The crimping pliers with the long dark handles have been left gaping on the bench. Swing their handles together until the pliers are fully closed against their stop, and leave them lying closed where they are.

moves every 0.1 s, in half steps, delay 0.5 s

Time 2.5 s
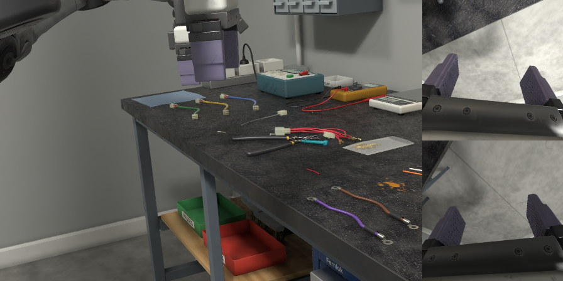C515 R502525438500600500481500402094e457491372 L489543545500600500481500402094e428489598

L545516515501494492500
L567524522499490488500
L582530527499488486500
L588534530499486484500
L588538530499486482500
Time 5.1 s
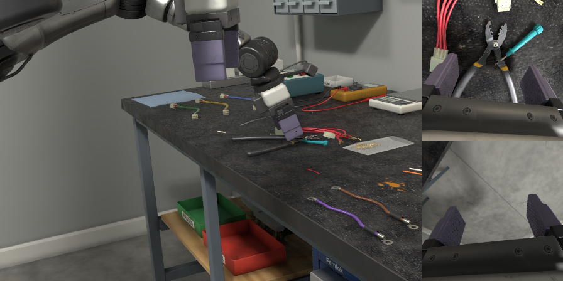C515 R502525438500600500481500402094e457491372 L538581561534594503509500400094e457494580

L496500508500522500460
L493500510500528500460
L493500512500530500490e487510515
L495500512500530500490e491504509
L497500510500526500477
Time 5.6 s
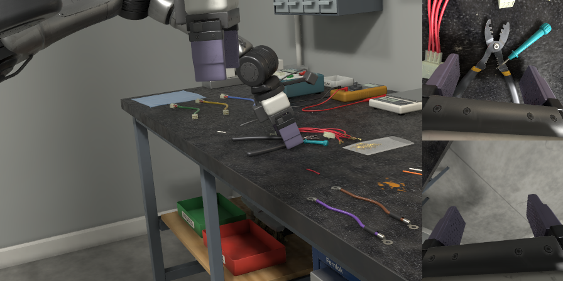C515 R502525438500600500481500402094e457491372 L538584561534594502507499400082e457496581

L498500506500516500500
hold
hold
hold
hold
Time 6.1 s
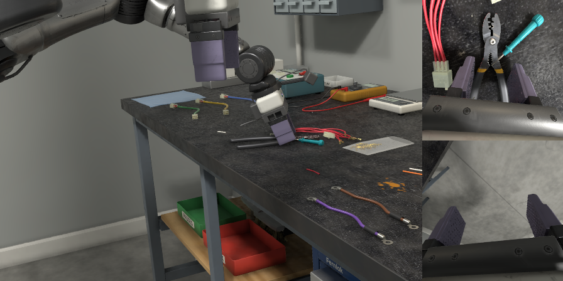C515 R502525438500600500481500402094e457491372 L537584564534594494483500401053e454498584

hold
hold
L500502500500500500515
hold
hold
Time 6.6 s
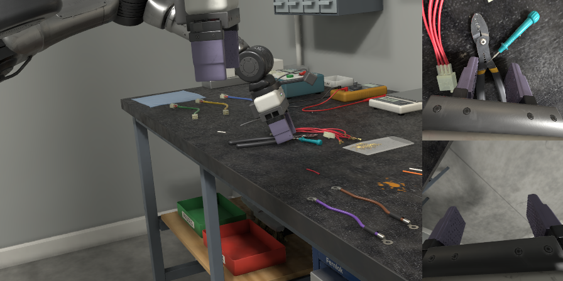C515 R502525438500600500481500402094e457491372 L536584564533594491476500403041e453499585

hold
hold
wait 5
L500488500502500502540
L496466502501500508540
L488442503503500514533
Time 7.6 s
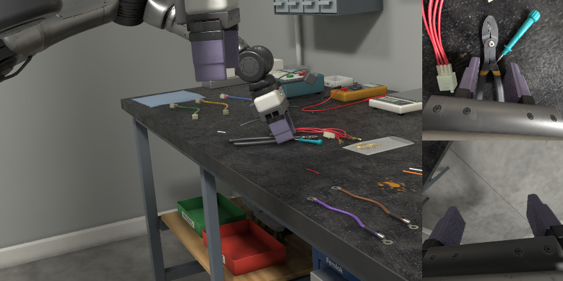C515 R502525438500600500481500402094e457491372 L536584564533594491476499403047e453499585

L476424506505500520500
L459418509507500522500
L443424514507500522500
L439442514505500520500
L451464511503500516500
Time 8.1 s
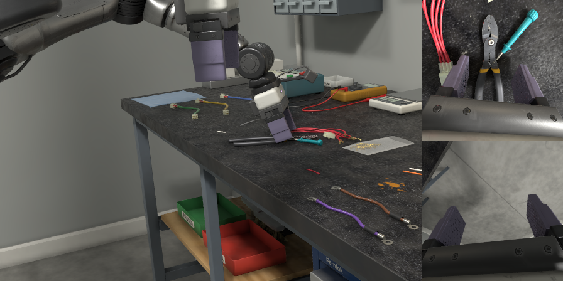C515 R502525438500600500481500402094e457491372 L536581564531595492476500403070e452497585

L469484508503500510500
L486494503
L496498500500500502500
L500500500
hold
